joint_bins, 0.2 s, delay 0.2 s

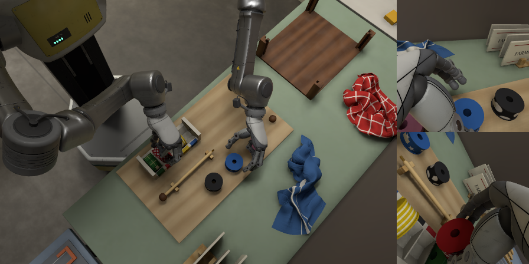R joints 100 29 -109 122 55 -93 111, 564 -35 122, 3 -44 -90, 100 2 2, 54, tips 12 13 134, 26 84 135, 7 83 135, -11 47 60. L joints 69 57 -97 92 39 -4 103, 730 136 72, -7 -67 -74, -100 10 0, 77, tips 11 -4 134, 25 -97 135, 7 -98 136, -11 -44 71. Torso joints 754. Base. Camera 849 -164 1093, -25 24 -94, 69 72 0

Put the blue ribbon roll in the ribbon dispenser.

137 117 121 123 142 127 130 97 128 128 128 128 128 128 128 128 128 128 128 128 128 128 128 128 128 128 128 191 128 128 128 128 128 128 128 128 128 128 128 128 128 128 128 128
